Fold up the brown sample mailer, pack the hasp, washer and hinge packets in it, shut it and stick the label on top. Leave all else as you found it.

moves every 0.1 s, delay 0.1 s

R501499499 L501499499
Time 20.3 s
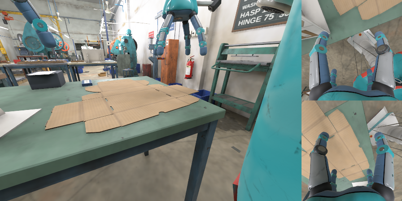C523 R519500332500600500434500425126t500427623i572500623m500572623r428500623e589463341 L456498276501600500567499574126t500573623i573500623m500427623r427500623e406461225 E452522

R501496499 L501497499
R500491500e500493500 L501491499e501490499
R500484500e500486500 L500483500e501480497
R501478499e500481500 L500477499e502475497
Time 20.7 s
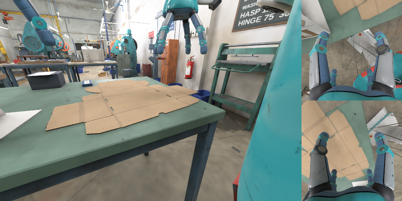C523 R519499332500600500434500425126t500427623i572500623m500572623r428500623e589463341 L456497276501600500567500574126t500573623i573500623m500427623r427500623e407459225 E452522

R501474499e500479500 L501474499e502473497
R500473499e499479500 L501473500e502473497
R500477499e499482500 L500477500e502477498
R501483499e500485500 L500483499e501483498
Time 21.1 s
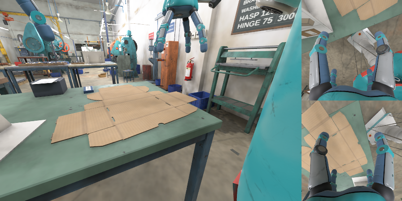C523 R519498332500600500434500425126t500427623i572500623m500572623r428500623e588463341 L456495276501600500567499574126t500573623i573500623m500427623r427500623e407457224 E452522

R501484500e501486500 L500484499e500484499
R500480500e500482500 L501480499e501480499
R500478500e500480500 L501478499e501478499
R501478499e500480500 L500478500e501478498
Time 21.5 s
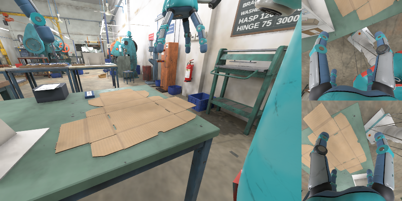C523 R519499332500600500434500425126t500427623i572500623m500572623r428500623e588465341 L456496276501600500567500574126t500573623i573500623m500427623r427500623e408457223 E452522

R501479499e500481500 L500479500e501478499
R500478499e500479500 L501478500e501477498
R500479499e500480500 L501479499e501478499
R500483500e501481499 L500483499e500480499
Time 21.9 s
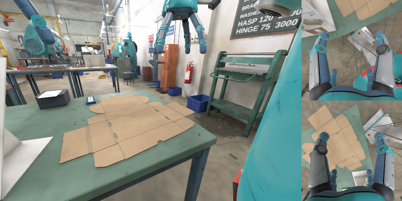C523 R519499332500600500434500425126t500427623i572500623m500572623r428500623e588465341 L456497277501600500567499574126t500573623i573500623m500427623r427500623e408457222 E452522

R501491500e502487499 L500491499e499487499
hold
hold
L501498500
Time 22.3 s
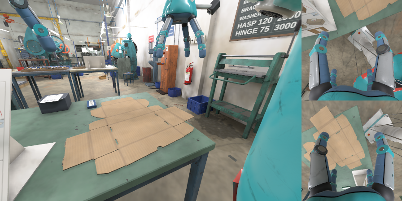C523 R519501332500600500434500425126t500427623i572500623m500572623r428500623e588466341 L455499276501600500567500574126t500573623i573500623m500427623r427500623e408457222 E452522

hold
hold
E509504
R500498499 E532517
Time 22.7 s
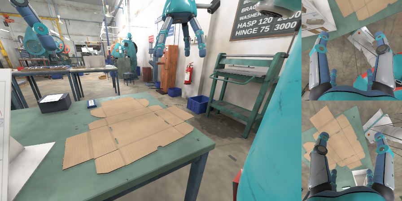C523 R520501332500600500433500425126t500427623i572500623m500572623r428500623e589466340 L456499277501600500567499574126t500573623i573500623m500427623r427500623e408457223 E452523

E564533
E590547
E599551
E586545
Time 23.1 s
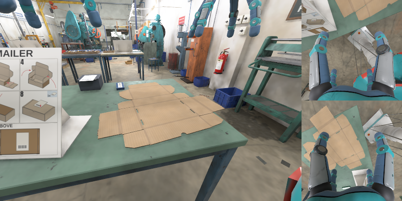C533 R552497321500600500413500450126t500427623i572500623m500572623r428500623e621462307 L475494289501600500587499549126t500573623i573500623m500427623r427500623e412453253 E471532

E556529
hold
hold
hold
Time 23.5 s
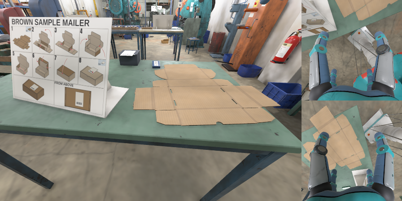C538 R570494310500600500405500468126t500427623i572500623m500572623r428500623e634459284 L487492293501600499595499531126t500573623i573500623m500427623r427500623e419451270 E482538

hold
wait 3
L501499499500500499500
L502499497499501498500
L504499494497502496500e496501499
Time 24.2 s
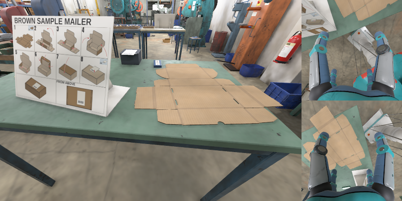C538 R570494310500600500405500468126t500427623i572500623m500572623r428500623e634459283 L488492293502600499595498530126t500573623i573500623m500427623r427500623e419451270 E482538

L506499491495502493500e493500498
L508499488494503490500e491503498
L510498485492503487500e489505498
L512495482491503485500e487505497
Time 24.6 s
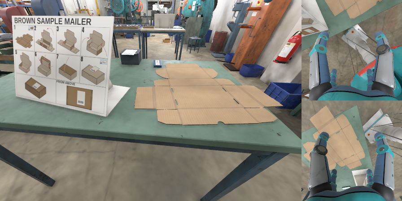C538 R570494310500600500405500468126t500427623i572500623m500572623r428500623e634459283 L492492288516598489595487527126t500573623i573500623m500427623r427500623e415452269 E482538

L514492480490503482500e485505496
L515489478489503479500e485507496
L516484478488502477500e483508495
L516479478487500475500e480508493
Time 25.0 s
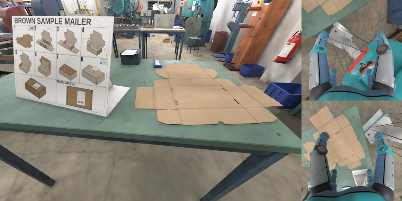C538 R570494310500600500405500468126t500427623i572500623m500572623r428500623e634459283 L499487279543586473589464528126t500573623i573500623m500427623r427500623e409454267 E482538

L515474479486498474500e479509492
L513468482485496472500e479508491
L511462486484494471500e476510489
L508458492484490471500e476512488
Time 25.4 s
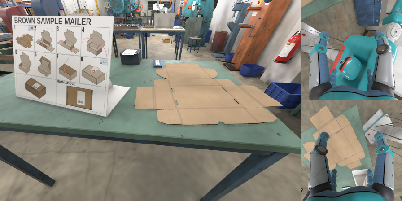C538 R570494310500600500405500468126t500427623i572500623m500572623r428500623e634459283 L505473271575554461566439543126t500573623i573500623m500427623r427500623e399458263 E482538

L503456499484487471500e475512486
L498456507483484472500e476511485
L492458516481480474500e476509483
L486462524480477476500e477511482
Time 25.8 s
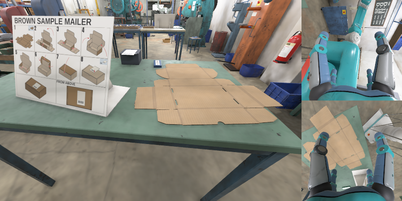C538 R570494310500600500405500468126t500427623i572500623m500572623r428500623e634459283 L505453275596509475525434571126t500573623i573500623m500427623r427500623e389461257 E482538

L480470531479475479500e476512480
Re499498500 L474481538478472483500e477510479
L468491543477470488500e478508477
L461502548476468493500e479506477
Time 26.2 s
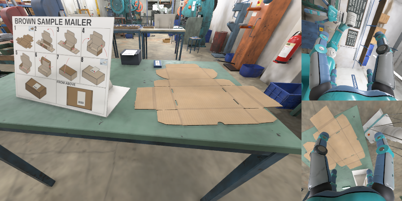C538 R570494310500600500405500468126t500427623i572500623m500572623r428500623e634459283 L494444292597483518477461589126t500573623i573500623m500427623r427500623e379465248 E482538

L454509552476466497500e482499478
L446516554475464501500e484494478
L440521550474465505500e487490480
L434522542474466506500e489486480
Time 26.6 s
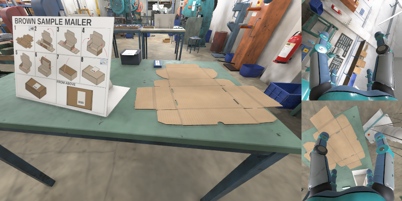C538 R570495310500600500405500468126t500427623i572500623m500572623r428500623e634459283 L470452316574500567433491574126t500573623i573500623m500427623r427500623e372463238 E482538

L430524530474468508500e490486480
L430528516474471509500e491487480
L432529503473475509500e492487480
L436531491472478510500e493490481
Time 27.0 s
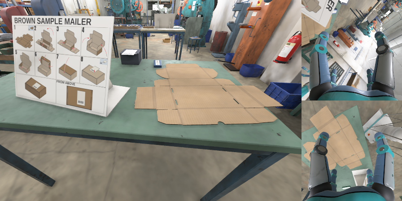C538 R570494310500600500405500468126t500427623i572500623m500572623r428500623e634459283 L439465325538538584408504540126t500573623i573500623m500427623r427500623e368457229 E482538

L443530480473482511500e494494483
L450529471473487511500e494493482
L455527465473490510500e495495484
L461523461474493509500e495499485
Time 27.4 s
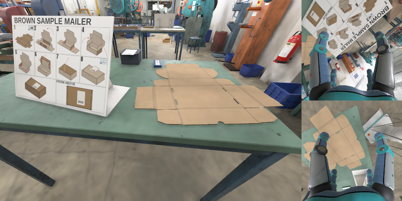C538 R570494310500600500405500468126t500427623i572500623m500572623r428500623e634459283 L416479313513573567402500518126t500573623i573500623m500427623r427500623e365454221 E482538

L467521459475496508500e496499486
L472517457476499507500e496498485
L477512458477500505500e497497487
L481508459479501504500e498499490
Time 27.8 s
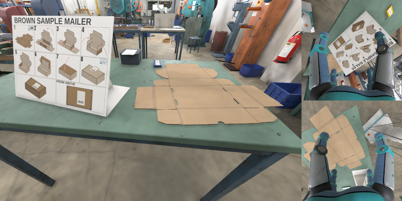C538 R570494310500600500405500468126t500427623i572500623m500572623r428500623e634459283 L403487294503593537401497516126t500573623i573500623m500427623r427500623e364454214 E482538

L484505462481502503500e498499490
L487503466483503502500e498500491
L489500470485503502500
L492499475488502501500
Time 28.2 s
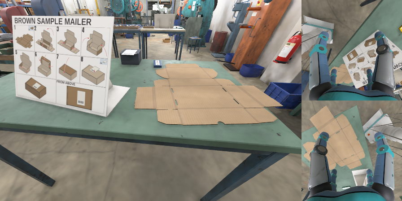C538 R570494310500600500405500468126t500427623i572500623m500572623r428500623e634459283 L397489279500599512402498521126t500573623i573500623m500427623r427500623e363453210 E482538

L494498480490502500500
L495498484492502500500
L497498489495501500500
hold
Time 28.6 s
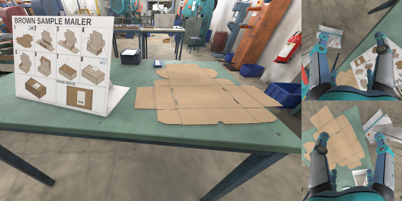C538 R570494310500600500405500468126t500427623i572500623m500572623r428500623e634459283 L395489272500600501403500524126t500573623i573500623m500427623r427500623e363452208 E482538

L500499498
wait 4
L500498499
hold
L500497499
hold
